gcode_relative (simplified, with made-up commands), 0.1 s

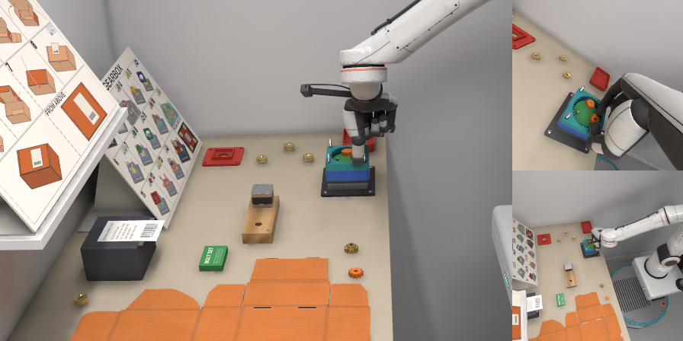R 447 -232 869, 2 -1 -100, -7 -100 1, 8, tips 25 45 155, 25 85 157, 9 63 92, -15 60 81, -31 58 74. Base. Camera 423 1433 1677, 13 -89 -44, -99 -11 -9

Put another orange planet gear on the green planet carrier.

G91 G1 X0.4 Y0.1 Z0.3 A0.0 B0.0 C0.0 S0.0
